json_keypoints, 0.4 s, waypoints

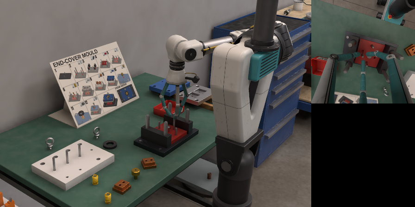R 425 -291 955, 1 0 -100, 27 96 0, 23, tips 0 -18 200, 15 9 199, -16 9 200. Base. Camera -454 1026 1735, 54 -73 -42, -80 -60 3
{"arm": {"points": [424.1, -291.0, 1074.8, 418.9, -311.7, 954.8, 430.5, -270.5, 954.8], "thumb": [0.0, -17.5, 199.8], "index": [15.5, 8.7, 199.3], "middle": [-15.6, 9.0, 199.8]}, "base": [0.0, 0.0, 0.000]}

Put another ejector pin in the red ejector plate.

{"arm": {"points": [450.5, -225.1, 1127.5, 444.9, -246.2, 1007.4, 456.7, -204.1, 1007.5], "thumb": [0.0, -17.9, 199.8], "index": [16.1, 8.9, 199.3], "middle": [-16.2, 9.2, 199.8]}}
